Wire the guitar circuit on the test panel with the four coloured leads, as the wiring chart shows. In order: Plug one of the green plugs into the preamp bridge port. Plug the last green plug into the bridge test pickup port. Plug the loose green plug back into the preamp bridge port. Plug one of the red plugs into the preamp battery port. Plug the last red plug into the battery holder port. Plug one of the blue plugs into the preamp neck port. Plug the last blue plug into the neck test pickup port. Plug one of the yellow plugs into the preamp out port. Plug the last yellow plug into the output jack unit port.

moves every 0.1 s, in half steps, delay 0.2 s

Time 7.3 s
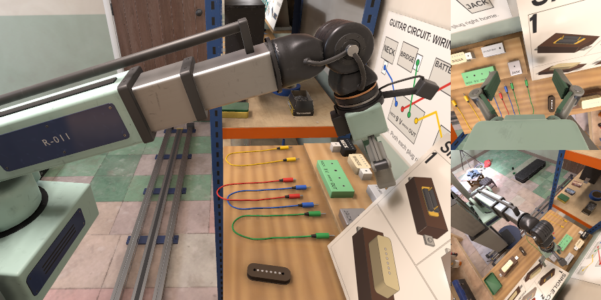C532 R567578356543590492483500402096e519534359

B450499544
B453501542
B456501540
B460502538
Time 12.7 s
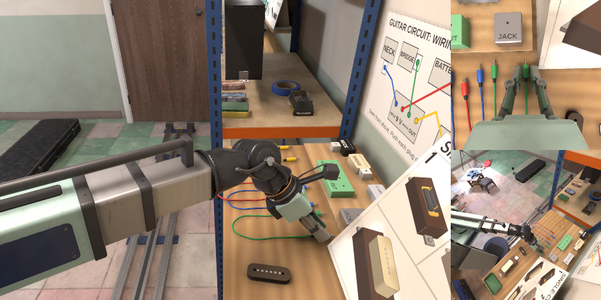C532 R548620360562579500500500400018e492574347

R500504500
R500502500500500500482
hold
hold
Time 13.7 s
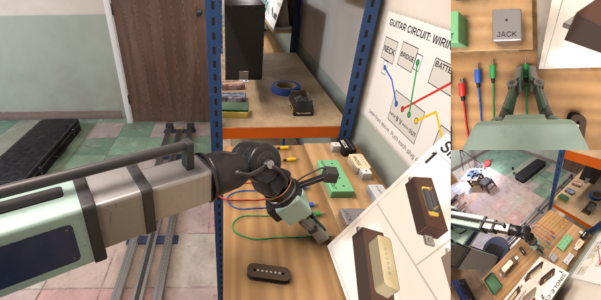C532 R548621360562579500500500400010e492575347

R501444507472466497500
R505434517458448494500
R508434528445432492500
R511442543431416492500
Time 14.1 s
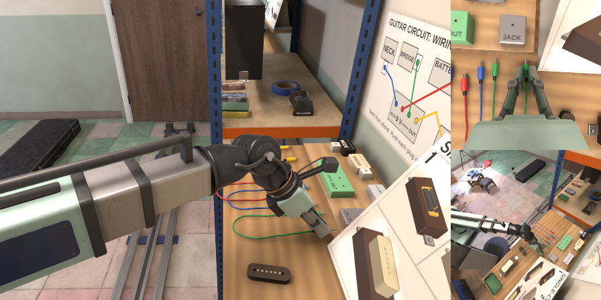C532 R548616360562578500510492401010e492571348

R515452555419406489500
R518460561411400489500
R519466565408398489500
R519470568405398489500
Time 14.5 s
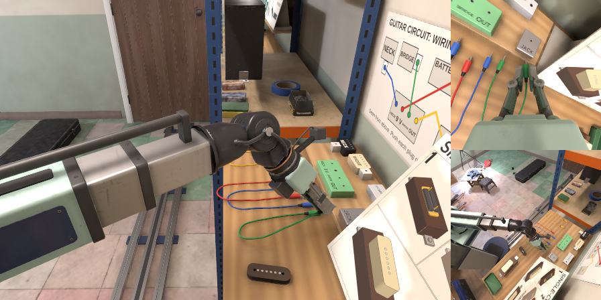C532 R550607366565576500547459422010e492564352

R523472570403400489500
R526478570400400489500
R529484570400402489500
R532490570397402489500
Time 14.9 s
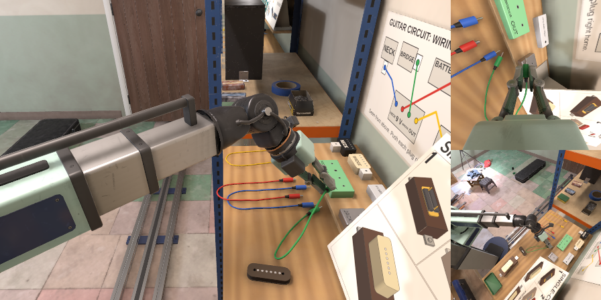C532 R553602377570572500571431486010e493562362

R536494568397404489500
R539498568395406490500
R538502567397410489500
R538510561407420491500
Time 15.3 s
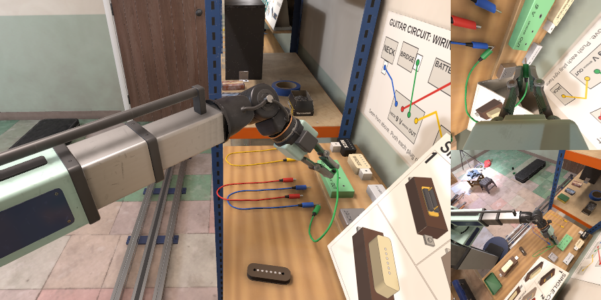C532 R558599388574567499554441559011e497562372

R536520551419434492500
R532528539441452494500
R527534524460468497500
R518532513479482498500
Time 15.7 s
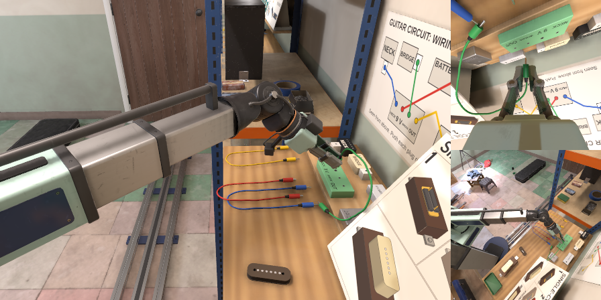C532 R564601397578563499516482597011e501565382

R514526506
R507518501
hold
hold
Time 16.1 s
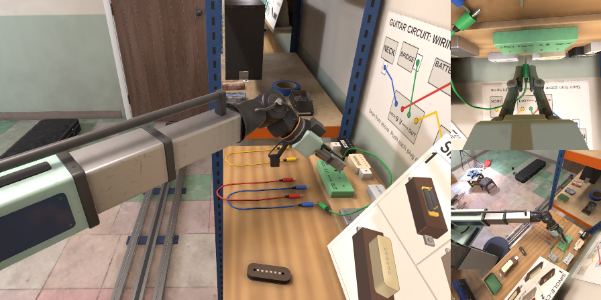C532 R568606400579562499502499600011e504570385

hold
hold
R500506500
R500514500
R501516501
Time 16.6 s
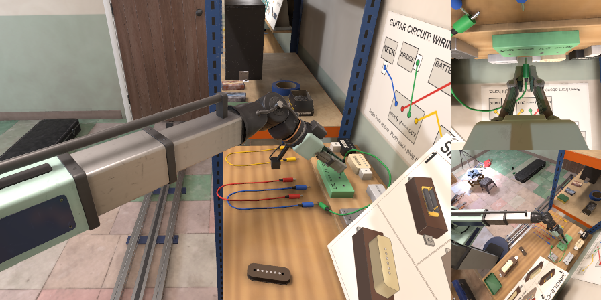C532 R568607400579562499501499600011e505571385

R501516501
R500514500
R500512500
R500510500499500501500
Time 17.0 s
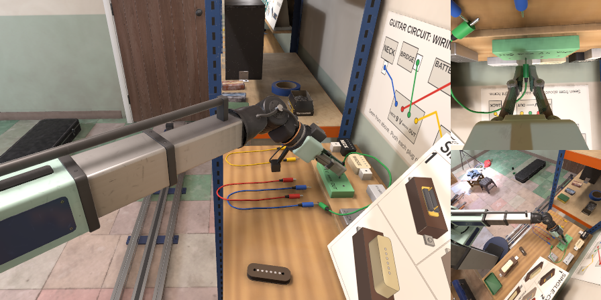C532 R569609401579562499501499600011e505573385

R500508500
hold
hold
hold
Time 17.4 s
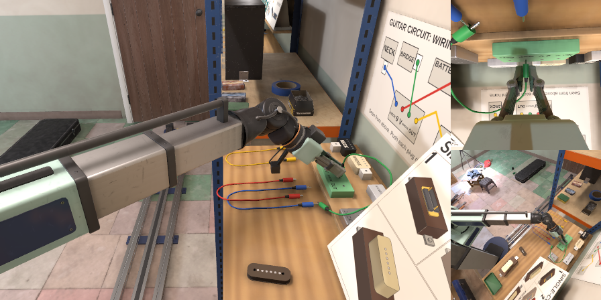C532 R568610401579562499501500600011e505574385

hold
R500506500
R500512500
R500516500
R500520500
R500522500
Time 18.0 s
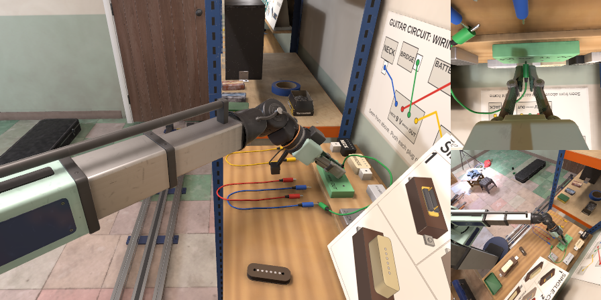C532 R568611401579562499501500600011e505575385

R500524500
hold
hold
R501514499
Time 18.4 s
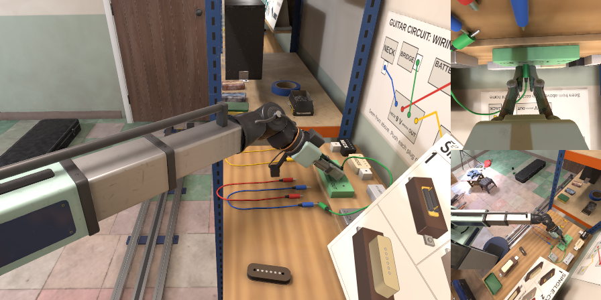C532 R568612401579561499501500600011e504577385

R501508499
R501504499
R501502499
R501500499
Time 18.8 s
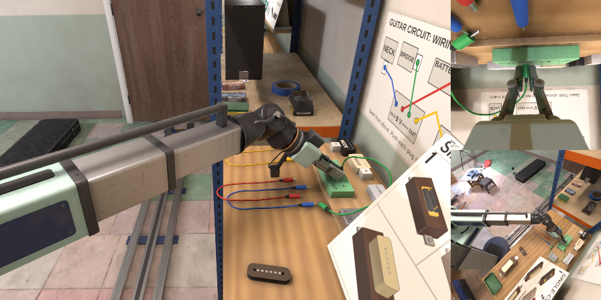C532 R568612401580561499501500600011e504577385

hold
hold
R500498500
R500496500
R500494500
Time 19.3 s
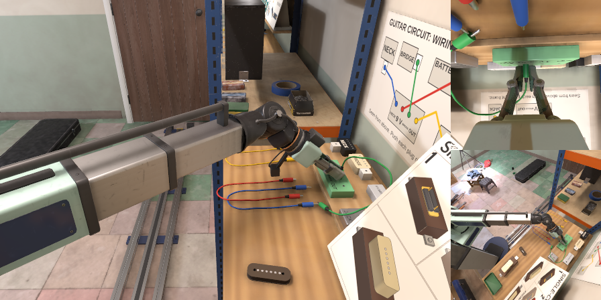C532 R568612401579562499501500600011e505576385

hold
hold
R500496500500500497515
R499496499500500497510
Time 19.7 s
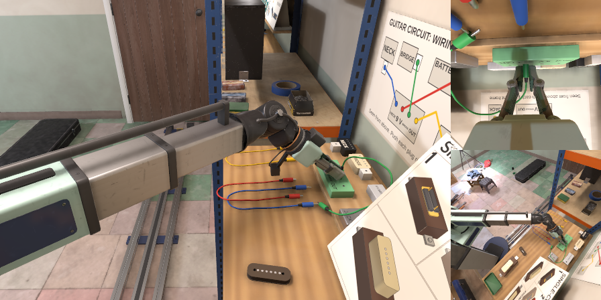C532 R568612401578563499501500600011e505575385

R493496499
R484492501
R469476500506502500500
R455460500513506502500
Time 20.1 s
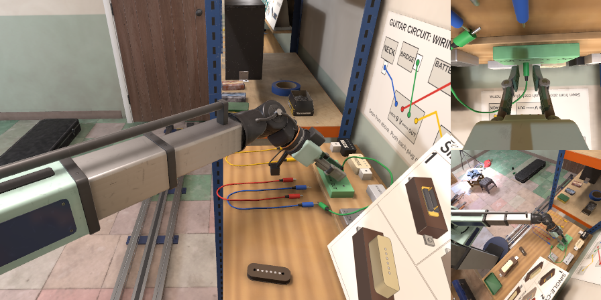C532 R568611401579562499501500600026e504575385

R443446499530516505505
R441438497549526508500
R446438491573540512500
R458446485595552519500
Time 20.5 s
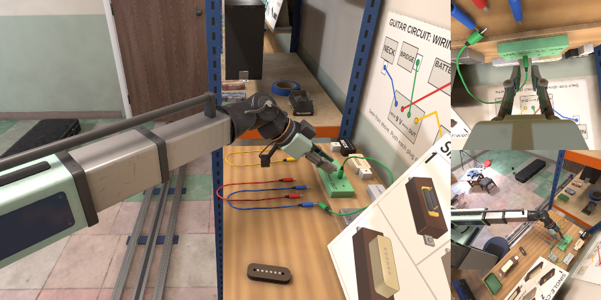C532 R561605401578563501506490599021e499570384

R476460481609564528500
R489474477617574537500
R499482476617580542500
R503486475615584549500
